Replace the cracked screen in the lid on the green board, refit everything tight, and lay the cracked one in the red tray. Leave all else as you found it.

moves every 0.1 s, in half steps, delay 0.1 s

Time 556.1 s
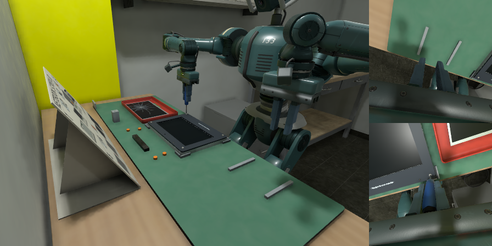C524 R506575474501600500468500595017e484518547 L559555364500600499435501576022e633512356

R498510500500608498500
R498510500500608500500
R500510500500606502500
R500510500500606502500
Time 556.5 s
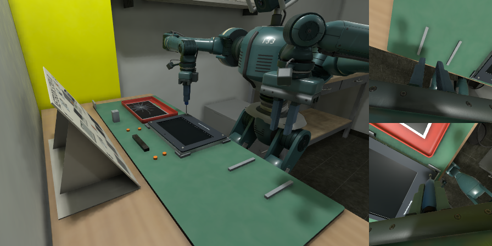C524 R506575474501600500536499593017e484518547 L559555364500600499435501576022e633512356

R498510500500606500500e500496502
R498510500500608500500
R498510500500608500500
R498510500500606500500
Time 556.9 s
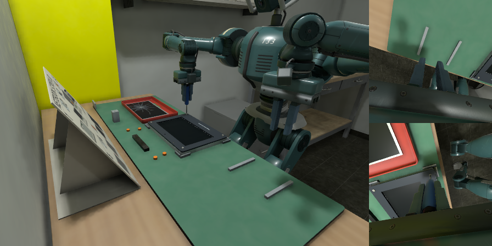C524 R506575474501600500591499541017e484517547 L559555364500600499435501576022e633512356

R498510500500606502500
R498510500500608502500
R498510500500608502500e500496500
R498510502500606500500
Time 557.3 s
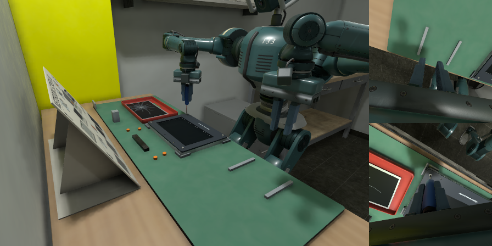C524 R506575474501600500593499464017e484517547 L559555363500600499435501576022e633512356

R498510502500608500500
R498510502500608502500
R498510500500606502500
R498510500502606500500e498498500
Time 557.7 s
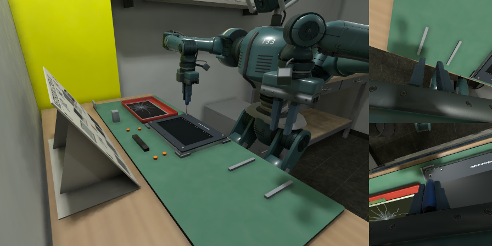C524 R506575474501600499531499405017e485517547 L559555364500600499435501576022e633512356

R498510500502608500500e498496500
R500510502500608500500e500500502
R500510502500606500500e500504502
R500510502500606500500e500502500
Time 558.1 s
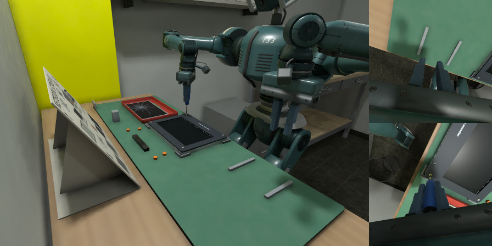C524 R506575474501600499455500411017e485516547 L559555363500600499435501576022e633511356

R500510500502600500500e498500500
R500510500502564500500e500498496
Re500500496
R500510502500506500500
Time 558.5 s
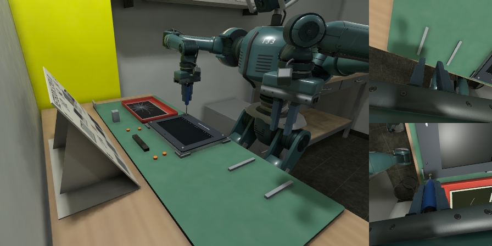C524 R506575474501600500419501441017e485515547 L559555363500600499435501576022e633512356

hold
hold
R500500500
R500490500502494498500
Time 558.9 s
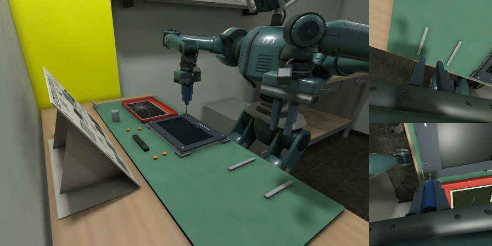C524 R506575474501600500419500442017e485515547 L559555363500600499435501576022e633512356

R500488500500456500500
R500494500500418500500
R500500500500400500500
R498500500500396500500
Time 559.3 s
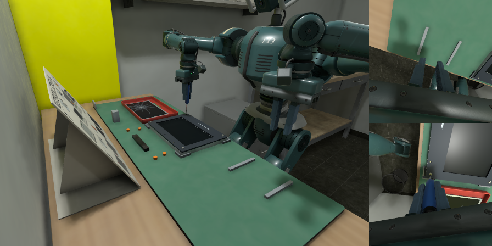C524 R506573474501600500458500409017e485515547 L559555363500600499435501576022e633512356

R500500500500396500500
R500500500500396500500e500496502
R500500500500394500500
R500500500500396500500
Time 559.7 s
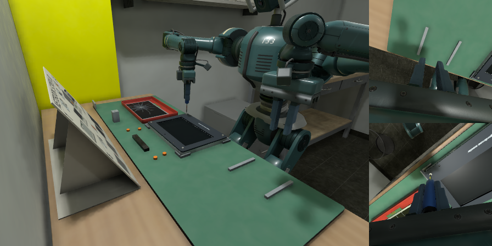C524 R506573474501600500525500403017e485516547 L558555363500600499435501576022e633512356

R500500500500396500500
R500500500500394500500
R500500500500394500500
R500500500500396500500e500496502
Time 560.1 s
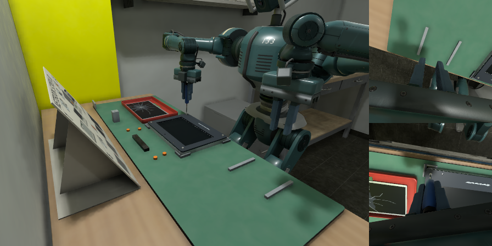C524 R506573474501600500586499450017e485517547 L558555363500600499435501576022e633512356

R500500500500396500500
R500500500500396500500
R500500500500396500500
R500500500500396500500
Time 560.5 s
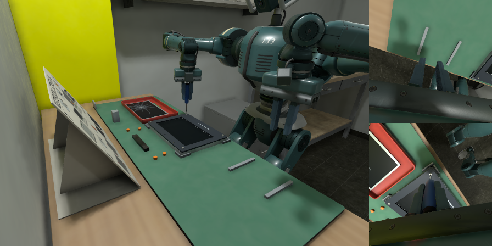C524 R506573474501600500597499525017e485517547 L558555363500600499435501576022e633512356

R500500500500394500500
R500500500500394500500e500498502
R500500500500396500500
R500500500500396500500
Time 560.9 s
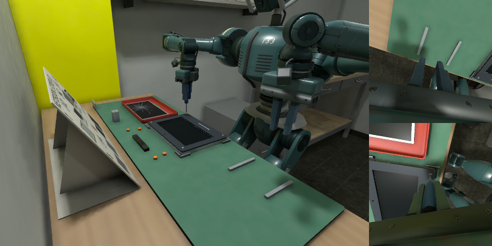C524 R506573474501600499550500586017e484518547 L558555363500600499435501576022e633512356

R500500500502396500500
R500500500502394500500
R500500500500394500500e500498502
R500502500500402500500
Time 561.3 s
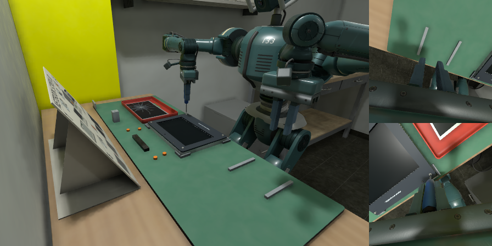C524 R506573474501600500474500597017e484519547 L559555363500600499435501576022e633512356

R500510500500440500500
R500518500500486500500
R500516500500542500500
R500510500500586500500
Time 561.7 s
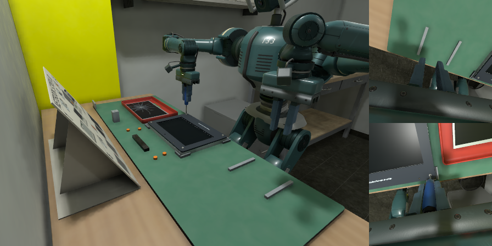C524 R506575474501600500446501584017e484520547 L559555364500600499435501576022e633512356

R498510500500606500500
R498510500500612500500e500502500
R498510500498612500500e502498500
R498510500498612500500e502500502 Le502500500
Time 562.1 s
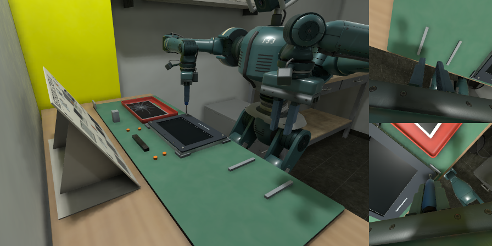C524 R506575474501600500530499595017e484519547 L559556364500600499435501576022e633512356

R498510500500610500500e500504500
R498510500500610500500e500504500
R498510500500612502500e500502500
R498510500500612502500e500502500
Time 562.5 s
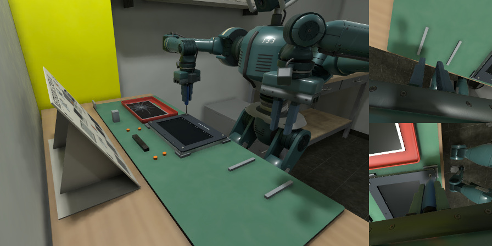C524 R506575474502600500590498544017e484519547 L559555363500600499435501576022e633512356

R498510500500612502500e500500500
R498510500500612502500
R498510500500610502500
R498510500500610502500
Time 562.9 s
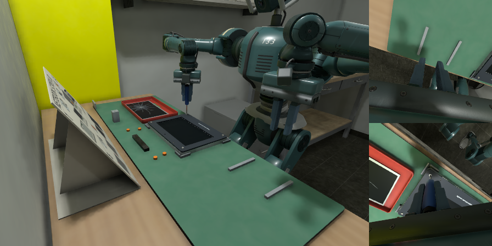C524 R506575474502600500596499473017e484519547 L559555364500600499435501576022e633512356

R498510500500612502500
R498510500500612502500
R498510500500610500500e500498502
R498510500500610500500e500496502
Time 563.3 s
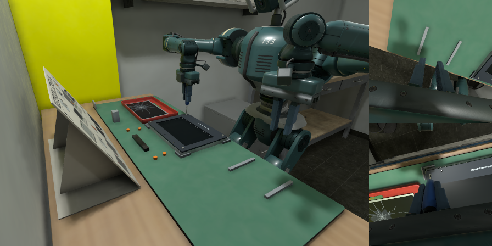C524 R506575474501600500547499412017e484519547 L559555363500600499435501576022e633512356

R498510502500612502500
R498510502500606502500
R498510500500566500500
R498510500500526500500
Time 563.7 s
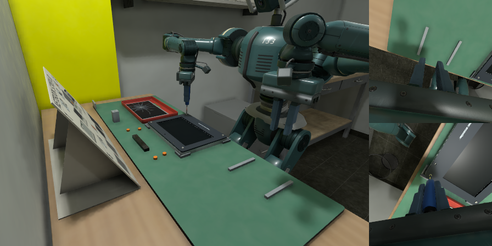C524 R506575474501600500471500404017e484519547 L559555364500600499435501576022e633512356

hold
hold
R498506500500498500500
R498502500500496500500
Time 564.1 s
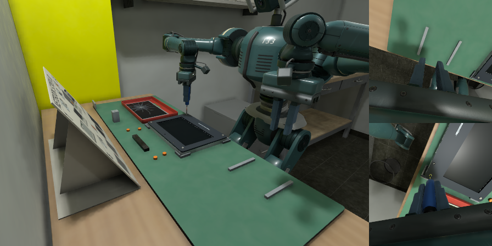C524 R506575474501600500469500405017e484519547 L559555364500600499435501576022e633512356

R498500500500490500500
R498498500500486502500
R500496500500482502500
R500494500500480500500
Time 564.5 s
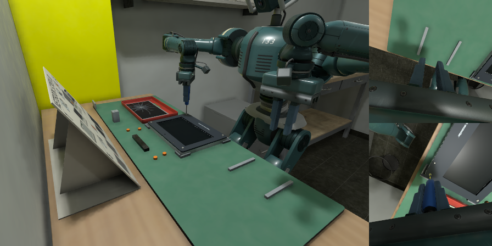C524 R506574474501600500479500402017e484518547 L559555363500600499435501576022e633512356

R500496500500486500500
hold
hold
R502488500
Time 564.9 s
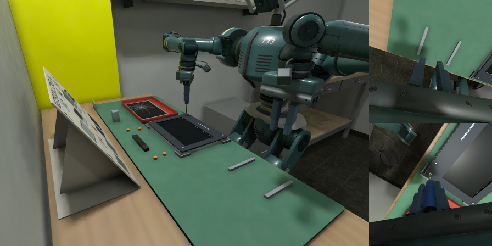C524 R506574474501600500485500401017e484518547 L558555363500600499435501576022e633512356

R502480502
R502484502
hold
hold
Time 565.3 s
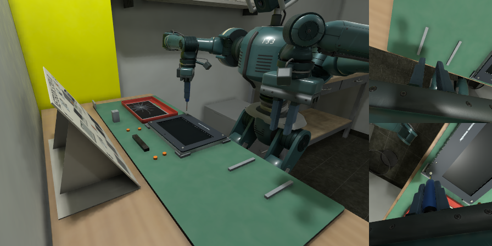C524 R506571475501600500485500401017e485517547 L559555363500600499435501576022e633512356

hold
R513500480500492500500
R527500459500486500500
R538500439500480500500e491490424
R546498426500476500500
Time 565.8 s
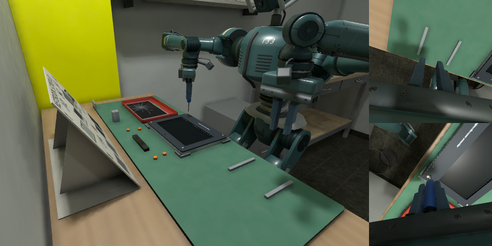C524 R509571470501600500490500400017e484517542 L558555364500600499435501576022e633512356

R549498418500474500500
R553498414500472498500
R555500414498470498500
R555498414498472500500
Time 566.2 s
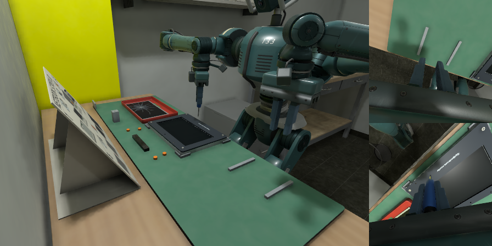C524 R522570451502600501513501401017e485515514 L558555363500600499435501576022e633512356

R553498414498472500500
R551498418498472500500
R548500426498476500500
R540498435500480500500
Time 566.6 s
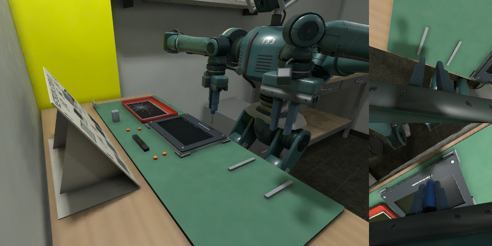C524 R532570435502600500531500405017e491515498 L558555363500600499435501576022e633512356

R530498449500484500500
R521500465498488500500
R509500484
R502500496
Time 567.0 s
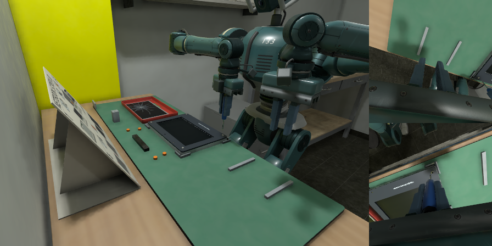C524 R540570423502600500543499410017e498515486 L559555363500600499435501576022e633512356

hold
R500500500500498500500
hold
hold
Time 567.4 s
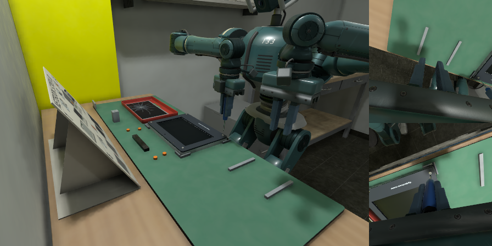C524 R540570423502600500544499410017e498515487 L559555363500600499435501576022e633512356

R500500500500456500500
R500500500500412500500
R500500500500396500500
R500500500500394500500
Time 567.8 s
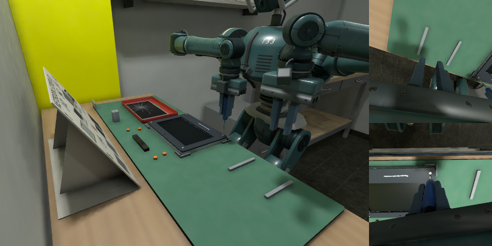C524 R540570423502600500577498436017e498516486 L559555363500600499435501576022e633512356

R500500500500392500500
R500500500500394500500
R500500500500394500500
R500500500500394500500
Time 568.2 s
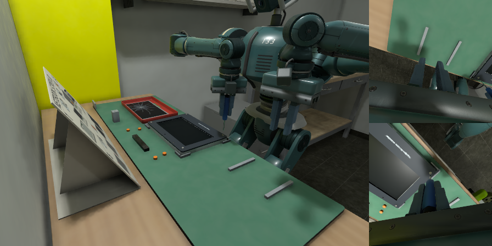C524 R540570423502600500598498521017e498517486 L559555363500600499435501576022e633512356

R500500500500392500500
R502498500500392500500
R500498500500392500500
R500500500500392500500
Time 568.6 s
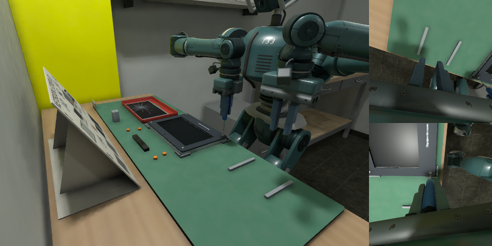C524 R540570423502600500552499585017e498518486 L559555363500600499435501576022e633512356

R500500500500394500500
R500500500500394500500
R500500500500394500500
R500500500500394500500
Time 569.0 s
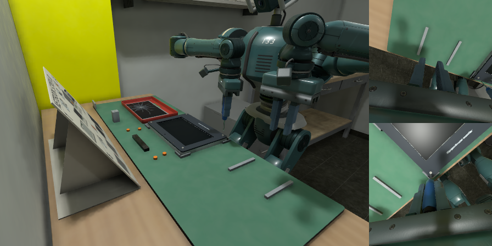C524 R540570423502600500485501599017e498518486 L559555363500600499435501576022e633512356

R500500500500394500500
R500500500500392500500
R500500500500392500500
R500500500500394500500
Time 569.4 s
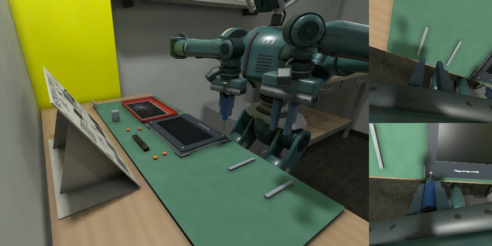C524 R540570423502600500413502549017e497519486 L559555363500600499435501576022e633512356

R500500500500394502500
R500500500500400502500
R500500500500436500500
hold
